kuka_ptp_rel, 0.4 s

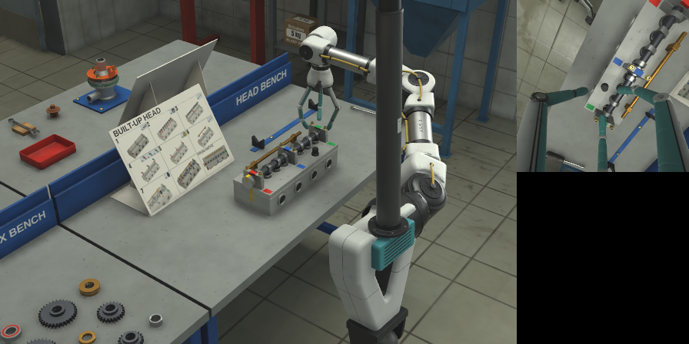R joints 126 55 -116 70 105 -95 6, 635 -534 208, 1 0 -100, 100 10 1, 66, tips 0 -40 199, 35 19 200, -34 19 199. Torso joints 282. Base. Camera -684 1117 1388, 58 -60 -54, -73 -69 -2

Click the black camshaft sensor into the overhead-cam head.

PTP_REL {A1 0.33, A2 -0.38, A3 0.78, A4 -0.89, A5 -0.10, A6 -1.22, A7 -0.31}
GRIP(69.1)
